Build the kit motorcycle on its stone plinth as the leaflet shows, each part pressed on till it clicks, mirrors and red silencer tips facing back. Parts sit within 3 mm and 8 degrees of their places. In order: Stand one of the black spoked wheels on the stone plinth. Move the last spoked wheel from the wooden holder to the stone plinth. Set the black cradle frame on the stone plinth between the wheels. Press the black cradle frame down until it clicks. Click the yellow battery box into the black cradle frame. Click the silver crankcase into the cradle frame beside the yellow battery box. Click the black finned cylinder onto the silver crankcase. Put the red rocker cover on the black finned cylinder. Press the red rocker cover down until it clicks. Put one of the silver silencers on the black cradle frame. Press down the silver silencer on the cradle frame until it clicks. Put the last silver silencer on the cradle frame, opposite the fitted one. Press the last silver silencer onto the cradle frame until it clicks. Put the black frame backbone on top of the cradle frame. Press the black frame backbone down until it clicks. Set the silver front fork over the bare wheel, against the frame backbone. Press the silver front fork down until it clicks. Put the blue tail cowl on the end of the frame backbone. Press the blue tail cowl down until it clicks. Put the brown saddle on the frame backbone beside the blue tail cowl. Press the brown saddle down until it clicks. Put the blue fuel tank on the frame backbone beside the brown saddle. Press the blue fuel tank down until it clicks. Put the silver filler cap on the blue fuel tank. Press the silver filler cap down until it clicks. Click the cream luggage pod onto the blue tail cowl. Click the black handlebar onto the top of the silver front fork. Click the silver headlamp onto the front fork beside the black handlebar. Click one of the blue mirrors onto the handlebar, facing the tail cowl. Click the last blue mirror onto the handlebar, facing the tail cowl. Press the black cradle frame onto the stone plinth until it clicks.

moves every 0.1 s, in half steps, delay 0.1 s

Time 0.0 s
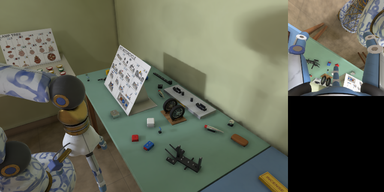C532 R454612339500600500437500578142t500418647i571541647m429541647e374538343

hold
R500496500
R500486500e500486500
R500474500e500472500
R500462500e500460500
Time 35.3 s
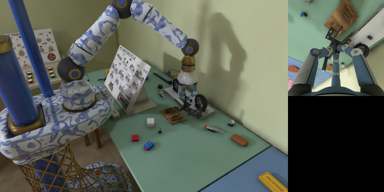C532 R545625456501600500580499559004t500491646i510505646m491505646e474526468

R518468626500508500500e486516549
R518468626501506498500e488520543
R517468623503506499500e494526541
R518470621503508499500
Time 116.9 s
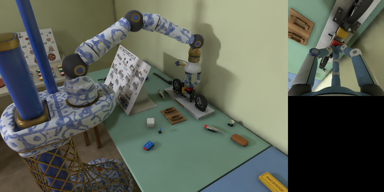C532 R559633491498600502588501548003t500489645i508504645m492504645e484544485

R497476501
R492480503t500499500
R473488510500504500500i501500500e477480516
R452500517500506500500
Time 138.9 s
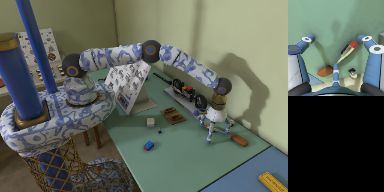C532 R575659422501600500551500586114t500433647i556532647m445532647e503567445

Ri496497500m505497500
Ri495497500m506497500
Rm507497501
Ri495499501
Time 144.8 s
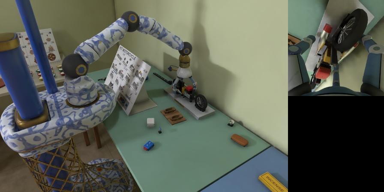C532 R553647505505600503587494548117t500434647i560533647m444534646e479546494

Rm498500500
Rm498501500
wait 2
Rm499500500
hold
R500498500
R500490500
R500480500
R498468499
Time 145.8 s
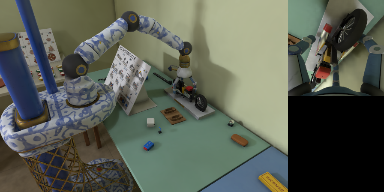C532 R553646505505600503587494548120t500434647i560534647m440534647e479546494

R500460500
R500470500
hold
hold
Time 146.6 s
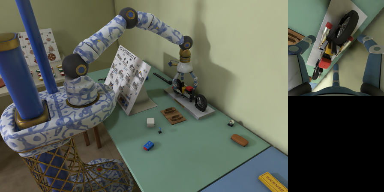C532 R553639505505600503587494548117t500435647i558533647m442534647e477542493

R503466504499484502500i496498500m504497500
R507466508496464505500t500501500i496498500m504497500
R511470514495444506500t500501500i496498500m504497500e514512493
R516480518496424509500t500502500i496498500m505498500e524526491
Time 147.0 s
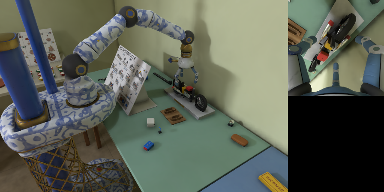C532 R554631507502600502573497568107t500438647i553531647m447530647e478541492

R518488522495410511500t500503500i496498500m505498500
R518492522498410510500t500503500i496497500m505498500
R514494518498422508500t500503500i496497500m504497500
R509496513499444506500t500503500i496497500m504497500
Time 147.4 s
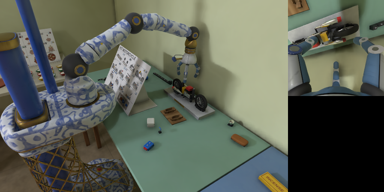C532 R558629511495600499520502598098t500441647i549528647m452528646e485549489

R506498510500464504500t500503500i496498500m504497500
R504498506501482503500t500504500i496498500m505498500
R502500505t500504500i496498500m505499500
Rt500504500i496498500m505499500
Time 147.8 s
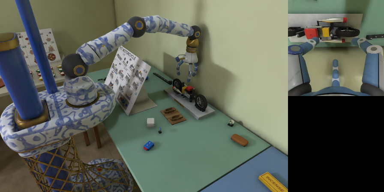C532 R558629511494600498503502600086t500444647i545526647m459521647e486551488

Rt500504500i496498500m505499500
Rt500504500i496498500m505498500
Rt500505500i496498500m505498500
Rt500505500i496497500m505497500
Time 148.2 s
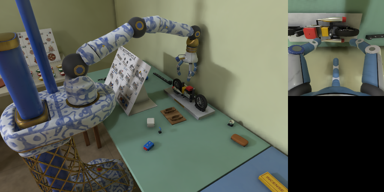C532 R558629512493600498503503600074t500450647i540523647m466519647e487552488

Rt500505500i496497500m505497500
Rt500505500i496497500m505497500
Rt500505500i495498500m505497500
Rt500505500i495498500m505497500
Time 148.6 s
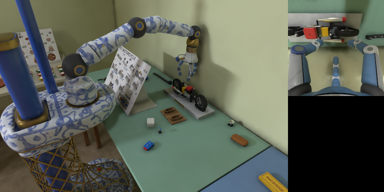C532 R558629512493600498503503600062t500456647i536520647m472516647e487552488

Rt500505500i495498500m506497500
Rt500505500i496497500m506497500
Rt500505500i496497500m506497500
Rt500505500i496497500m506497500
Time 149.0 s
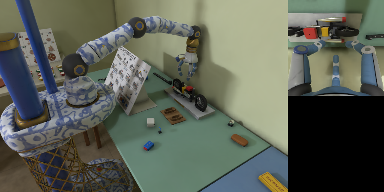C532 R558629512493600498503503600051t500461647i531518647m477513647e487552488

Rt500505500i495497500m505497500
Rt500505500i495498500m506497500
Rt500505500i495498500m506497500
Rt500505500i495497500m506497499
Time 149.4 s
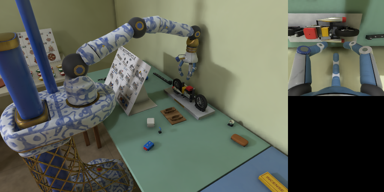C532 R558629512493600498503503600038t500467647i526515647m483510647e487552488

Rt500505500i496497500m506497499
Rt500505500i496497500m505497500
Rt500505500i495497500m504497500
R500502500t500505500i495497500m504497500
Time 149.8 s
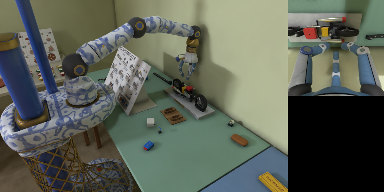C532 R558629512493600498503503600024t500474647i520512647m490506647e487552488

R500506500t500505500i495497500m505497500
R500510500t500505500i495497500m505497500
R500514500t500505500i495497500
R500518500t500505500i495497500
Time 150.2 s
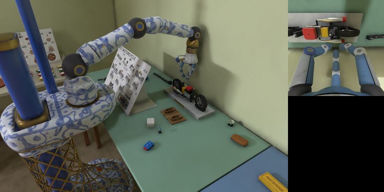C532 R558631512493600498503503600012t500480647i515508647m495503647e487553488

R500522500t500505500i495497500
R500524500t500506500i495497500
R500524500t500506500i495497500
R500522500t500506500i495497500
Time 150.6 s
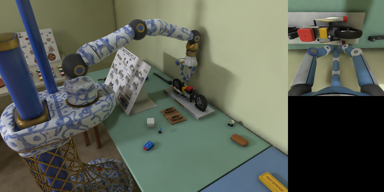C532 R558636512493600498503503600003t500487647i510505647m496502647e488555488

R500522500t500506499i494497499
R501522498t500506500
R501520498t500506499
R498512499t500504498i494497497m505497497
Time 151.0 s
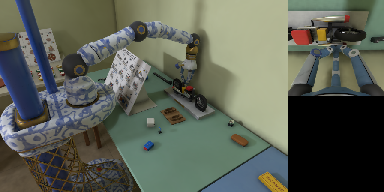C532 R559640512493600498503503600000t500491648i507504648m494503648e488557488

Rt500505497i492495496m507496496
R499500502
hold
hold
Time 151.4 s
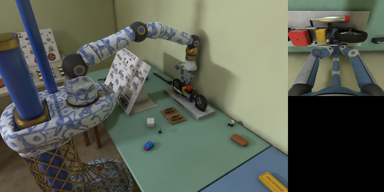C532 R558641512493600498503503600000t500492647i507503648m495503648e488557489

R500504496
R501508494499500502500
R501514494m506496496
R499518497i493496496
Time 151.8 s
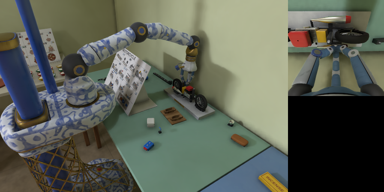C532 R558642512493600497503503600000t500492647i507503648m495503648e489558488

R501522498t500504498
R502528496i495496497m506497497
R502530496
R502530496i495497498m505497497
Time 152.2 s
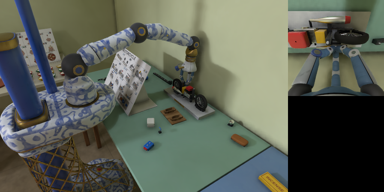C532 R558643512493600498503502600000t500491647i506503646m494503647e489559488

Rt500509495i489494494m511493492
R503530495t500520487i476486482m525486480
Rt500529479i465480469m535480466
Rt500529478i465480467m536480464
Rt500528480
Ri465481468m536479465
R502528496i466481469m535479466
R502520496t500518487i475486480m526485477
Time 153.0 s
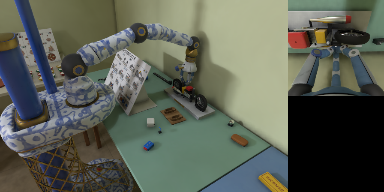C532 R558643512493600498503502600000t500494645i505502645m495503646e489559488

R502512496t500500497i496498495m505497493
R502504496t500487501i512507501m488506500
R500492496t500486502i513509502m487508501
R499480497t500488502i512508503
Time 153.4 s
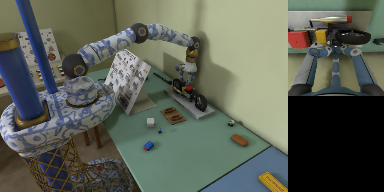C532 R559643511492600497503503600005t500487645i508504644m491505645e489559488

R499470502i508505502
R499468502i503502501
R496468503500498500500
R487460514501492498500
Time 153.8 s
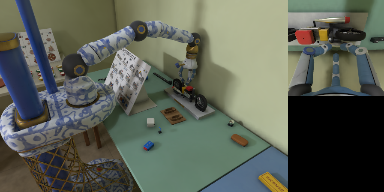C532 R558637511493600497503503600027t500478646i518511647m482510647e488556488

R473456529504484497500e468458520
R453468558504474495500e456454532
R439488582504462495500e451460539
R435510604504452495500
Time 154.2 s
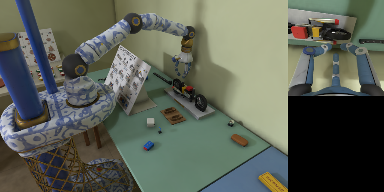C532 R549630523496600499484500599027t500478646i519511647m482510647e479546494

R440528613504448495500
R453546608502454496500
R470558592502462496500
R484568563502474496500
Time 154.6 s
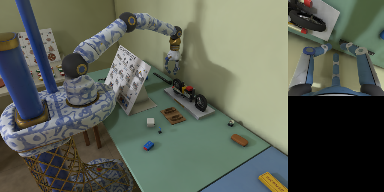C532 R539639545499600500453500588027t500478646i519511647m482511647e475552502

R493568534503486499500
R499552513
R501532503
R500514500
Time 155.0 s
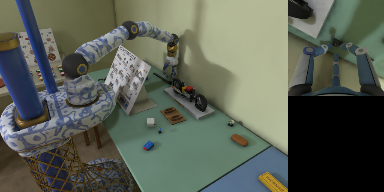C532 R539649549499600501447499585027t500478646i519511647m482511647e476560504

R500504500501500498500
hold
hold
R502508496
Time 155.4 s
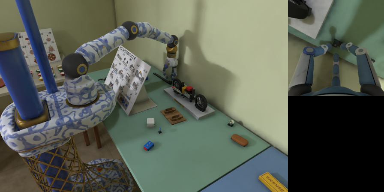C532 R538650549500600501447499585027t500478646i519511647m482511647e476560505

R502518496499500502500
R502530496
R501538498
R498532499
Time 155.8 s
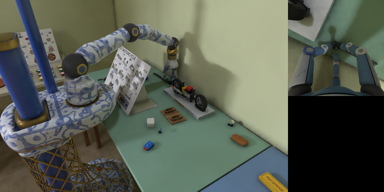C532 R539656549499600500447499585027t500478646i519511647m482511647e478564505

R500518500
R500508500
hold
hold
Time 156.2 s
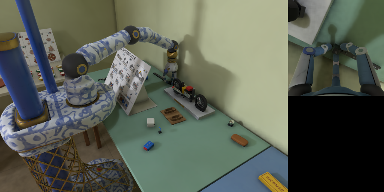C532 R539658549499600501447499585027t500478646i519511647m482511647e478565505

hold
Rt500505500i496497500m505497500
hold
Rt500505500i495497500m505497500
Rt500505500i497499500m501499500
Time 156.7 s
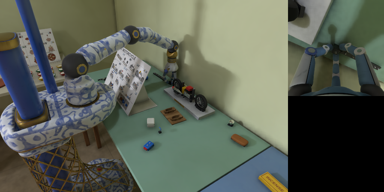C532 R539658549499600501447499585020t500482647i516509647m485509647e478565505

Rt500503498i495497497m506497497
Rt500509496i487493493m513493493
Rt500514492i480488488m521488487
Rt500515492i479488487m522488486
Rm521489487
Ri480490488
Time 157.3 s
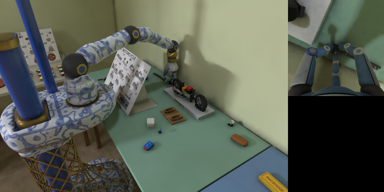C532 R539658549499600501447499585015t500485646i515508646m486507646e478565505

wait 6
R500488500
R500472500
R498444499
R501418498e484454497
R503396493
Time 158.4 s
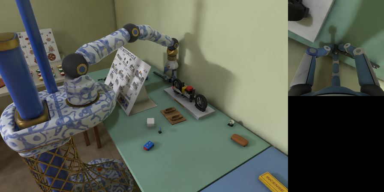C532 R539653549499600501447499585015t500485645i515508646m486507646e477561504

R506390483500500500500
R516406457i479490487m521491487
R526432430500502500500
R537462402500504500500
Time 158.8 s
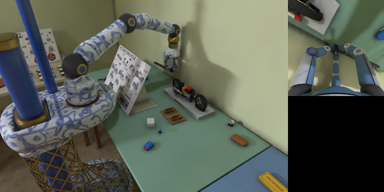C532 R541630543500600501448499585015t500485645i515508646m486507646e475546499

R544482384500504500500
R547492372499504502500
R548492370497504501500e523480451
R548494370498504499500e523486451
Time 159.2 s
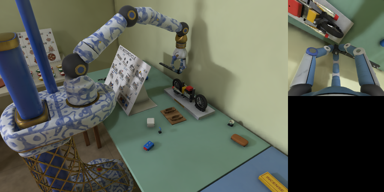C532 R550626518500600501450499587015t500485645i515508646m486507646e479538488

R547494372500504500500e527492447
R546496374500504500500
R545498382
R535502402498502499500
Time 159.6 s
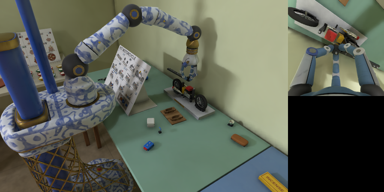C532 R561625492500600502452499588015t500485645i515508646m486507646e485537476

R526508426
R516510457498502499500
R507510481
R503506495
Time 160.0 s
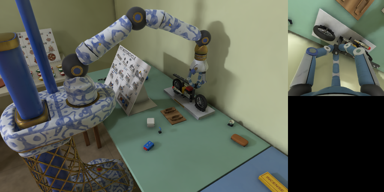C532 R565626479501600501453499588015t500485645i515508646m486507646e488539471

hold
hold
hold
R498504504503500504500t500512494i478491487m522491487
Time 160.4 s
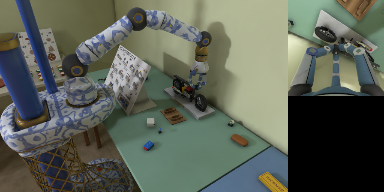C532 R566627478501600501453500588015t500485645i515508646m486507646e488539471

R500508504506500505500
R501508503506500505500
R500506500
R500504500
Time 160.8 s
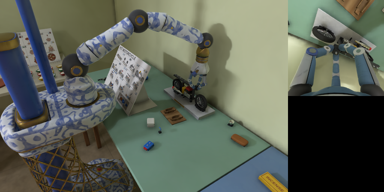C532 R566629479498600504453496588015t500485645i514508646m486507646e490541470

R500504500
hold
hold
R501500498
R501502498
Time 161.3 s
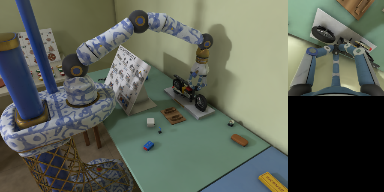C532 R566630479498600504453495588015t500485645i514508646m486507646e490542470

hold
R500502500
R500502500
R500504500
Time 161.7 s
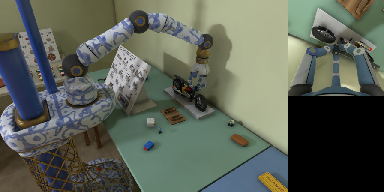C532 R566630479498600504453495588015t500485645i514508646m486507646e490542470

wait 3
Rt500506497i488495494m512496494
Rt500499500i499500500m501500500
Ri501500500m499500500
Rt500499500i501501500m499501500
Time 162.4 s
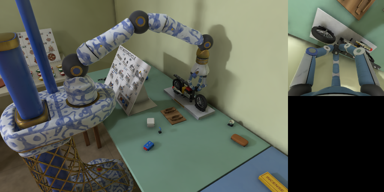C532 R566630479498600504453495588018t500484646i516509647m485508647e491542470

Rt500498500i501501500m499501500
Rt500497500i502501500m498501500
Rt500497500i503502500m498502500
Rt500499500
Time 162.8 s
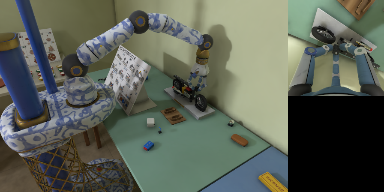C532 R566630479498600504453495588022t500482646i517510647m483509647e490542470

Rt500499500i501501499m498502499
Rt500498501m498501500
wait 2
R500492500t500499500i500500501
R500482500t500499500
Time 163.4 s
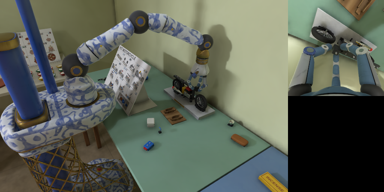C532 R566630479498600504453495588027t500479647i519511646m481511647e490542470

R500474500
R500470500
R499472502
R496476505500496500500
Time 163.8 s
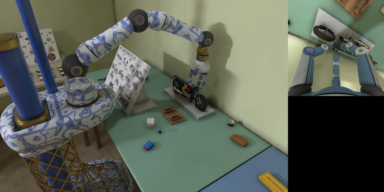C532 R566626479498600504453496588028t500478647i519511647m481511647e490540469

R488480516498482499500
R477484529499466497500
R467498546497450496500e475476526
R461516555497440496500e475480530
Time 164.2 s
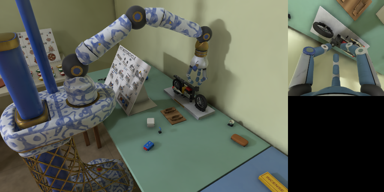C532 R563621482499600503443497582028t500478647i519511647m481511647e487537470

R465532552496444498500
R471536537496458498500
R484532521498476499500
R494524508
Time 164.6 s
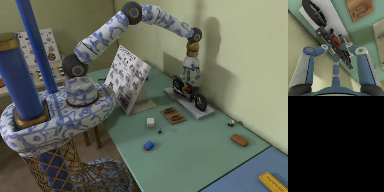C532 R556628492500600500415500553028t500478647i519511647m481511647e483534476

R500520500
R500516500
R500518500500500500500
R500524500
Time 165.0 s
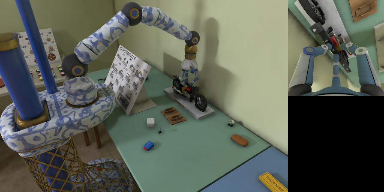C532 R556630493500600501414500551027t500478646i519511647m481511646e483535476

R498528499
R498528499t500499501
R498528499
Rt500498502m499499502
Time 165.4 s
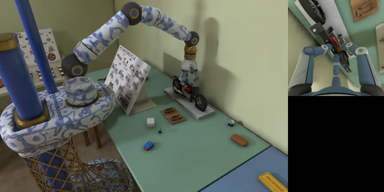C532 R556631493502600501414501551027t500479646i519511647m481512645e483535476

hold
Rm499498502
Rt500497502
Rm498498503
Rt500493502i503502500m495500503
R498520499t500486502i508505500m489503503
R500512500t500478502i513507500m482507503
R501502498t500475501i512507499m478511502
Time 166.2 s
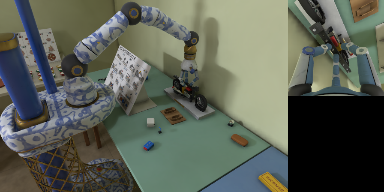C532 R555631493501600501414501551032t500476645i523513647m481510645e483535476

R501492498t500476501i508504500m476512502
R500482500t500485500m480511501
R500474500t500503500m491505500
R499474502500502500500t500510500m505499499
